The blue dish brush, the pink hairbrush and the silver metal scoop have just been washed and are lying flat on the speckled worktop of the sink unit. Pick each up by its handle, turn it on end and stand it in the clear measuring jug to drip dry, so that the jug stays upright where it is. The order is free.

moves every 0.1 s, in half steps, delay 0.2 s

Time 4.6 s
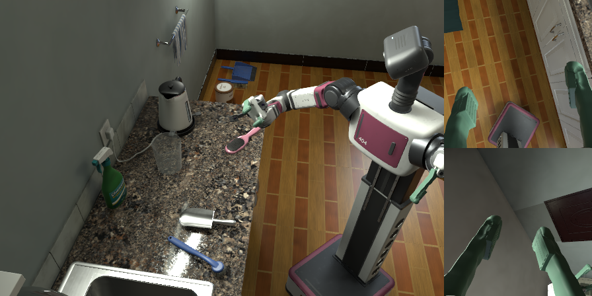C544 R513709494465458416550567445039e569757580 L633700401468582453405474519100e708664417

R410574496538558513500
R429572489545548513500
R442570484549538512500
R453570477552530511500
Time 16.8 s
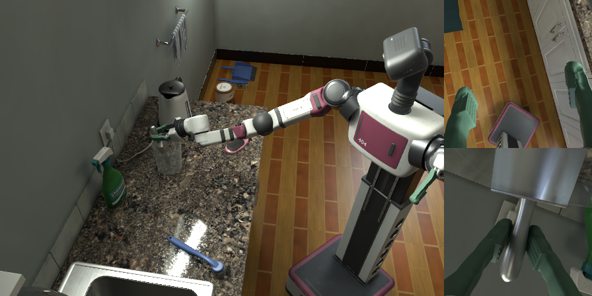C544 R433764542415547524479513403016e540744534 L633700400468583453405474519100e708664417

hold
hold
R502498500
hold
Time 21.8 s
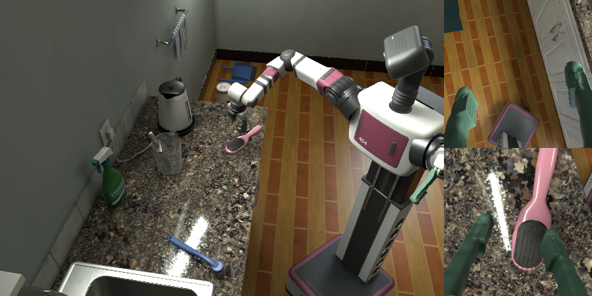C544 R526790589513596524570508429057e570713600 L633700400468583453405474519100e708664417

R536508520500494484500
R517504510
hold
hold
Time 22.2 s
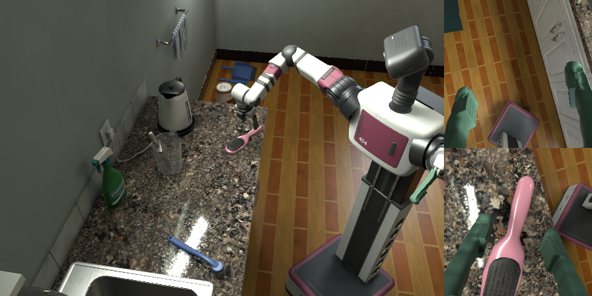C544 R533792593522595524574500432057e571711601 L633700401468583453405474519100e708664417

R502508501
R505522505
R506536507500502500500
R509546510
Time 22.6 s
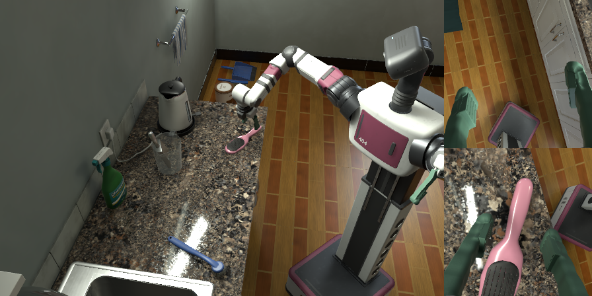C544 R533795593522594524574500432057e573715602 L633700400468583453405474519100e708664417

R511546510
R510540508500500500500
R508528506
R505516503
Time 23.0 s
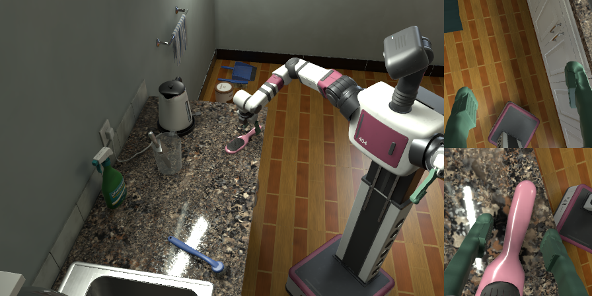C544 R535804595523595523573499432057e577729602 L633700401468583453405474519100e708664417

R502508501
R500502500
hold
hold
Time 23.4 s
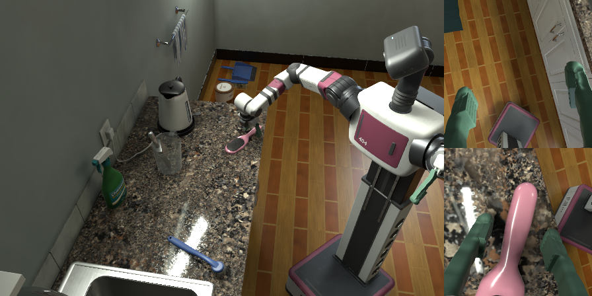C544 R536807595523595524573500432057e579732602 L633700400468583453405474519100e708664417

R500502500
R500506502
R500510502
R502512500
R502508500
hold
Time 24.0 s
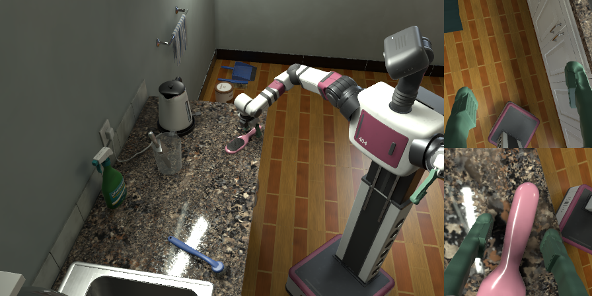C544 R536808595523595523573499432057e579735601 L633700400468583453405474519100e708664417

R500502500
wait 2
R500502500500500500490
R500502500500500500490
R500502500500500500490
hold
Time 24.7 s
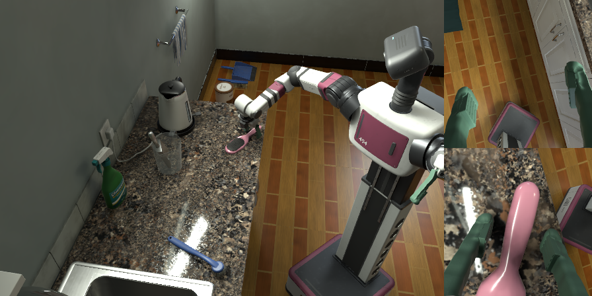C544 R536809595523594524573500432056e579735601 L633700400468583453405474519100e708664417

R500502500500500500460
R500502502500500500460
R500502502500500500490
R500502502500500500490
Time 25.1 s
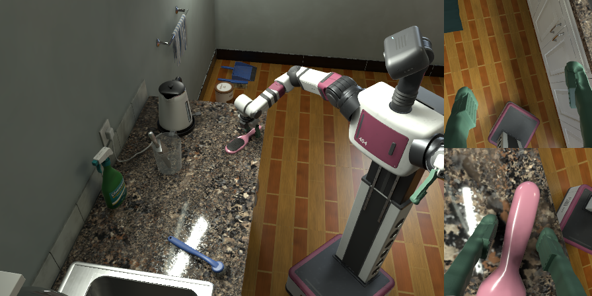C544 R536809595523594524573500432047e579735601 L633700400468583453405474519100e708664417

R500502500500500500490
R500502500500500500461
hold
hold
